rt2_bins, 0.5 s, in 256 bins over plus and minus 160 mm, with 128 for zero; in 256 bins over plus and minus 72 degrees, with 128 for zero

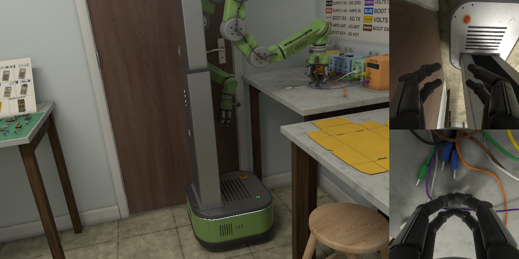R 444 -216 874, 0 0 -100, 72 -70 0, 0, tips 18 -6 147, 18 7 146, -18 6 147, -18 -7 147. L 56 192 600, -25 0 -97, 0 -100 0, 50, tips 18 33 146, 18 -33 146, -18 -33 146, -18 33 146. Base. Camera -407 -1714 1305, 14 93 -35, 98 -19 -10

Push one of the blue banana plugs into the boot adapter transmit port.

0 152 143 121 128 128 128 207 128 117 129 128 138 129 128 140 130 128 117 129 128 128 128 128 128 128 153 128 128 128 128 128 128 128 128 128 128 128 128 128 128 128
